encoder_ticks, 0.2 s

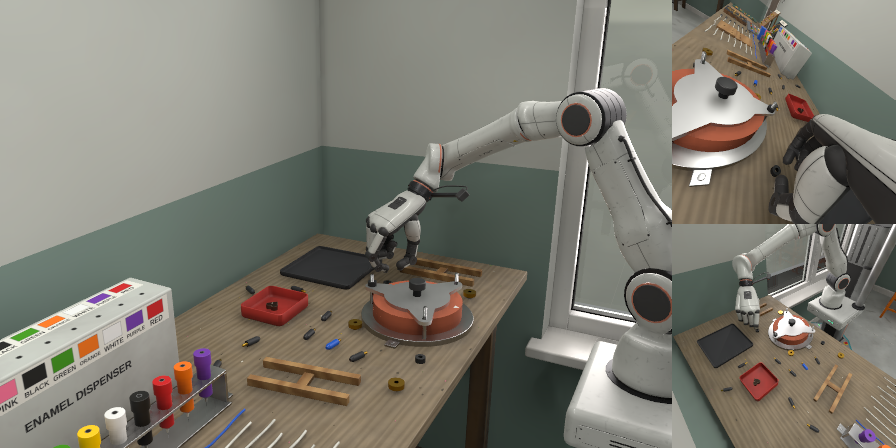R joints 22 27 91 25 75 -123, 652 -72 34, 3 6 -100, 52 85 7, 10, tips 25 44 155, 25 89 156, 9 62 105, -14 57 94, -30 56 85. Torso joints 353. Base. Camera 41 1217 648, 48 -81 -33, -86 -51 -1
2295,2350,3086,2333,2903,645,10,25,44,155,25,89,156,9,62,105,-14,57,94,-30,56,85,353,0,0,2048

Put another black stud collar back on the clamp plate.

2284,2356,3093,2346,2884,649,10,25,45,155,24,89,156,9,62,105,-14,57,94,-30,56,84,353,0,0,2048
